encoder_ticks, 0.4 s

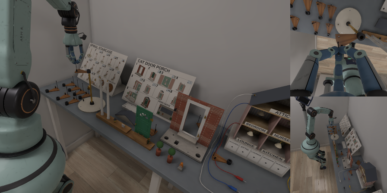R joints -33 6 107 -6 62 144, 348 217 1084, -1 -3 -100, -31 -95 3, 0, tips 0 -8 146, 7 4 146, -7 4 146. Torso joints 270. Base. Camera -152 -559 1418, 73 44 -52, 57 -82 10
1670,2114,3262,1976,2755,3685,0,0,-8,146,7,4,146,-7,4,146,270,0,0,2048

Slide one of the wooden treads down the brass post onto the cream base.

1671,2121,3274,1974,2735,3687,0,0,-1,142,-3,-2,140,4,-2,139,270,0,0,2048
